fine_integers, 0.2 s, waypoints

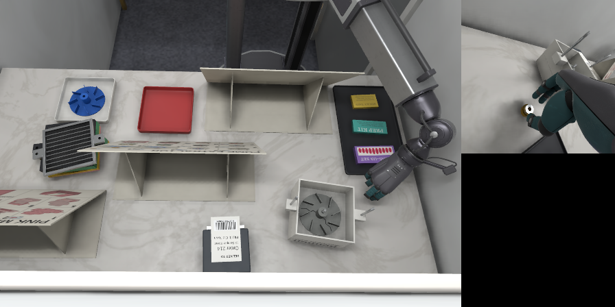R 789 183 47, 1 0 -100, 62 -78 1, 30, tips 15 25 122, 24 70 123, 5 70 123, -8 28 69, -17 30 61. Base. Camera 1032 -267 902, -40 4 -92, 3 100 3
78855,18339,4707,29606,10332,103,3016,1493,2507,12151,2377,7026,12288,544,7018,12301,-779,2802,6899,-1728,3039,6111,0,0,0

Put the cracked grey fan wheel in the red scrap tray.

79242,17404,8921,29676,10138,50,3429,1480,2347,12158,2378,7151,12283,591,7234,12298,-880,2999,7348,-1725,3185,6709,-2,2,-1
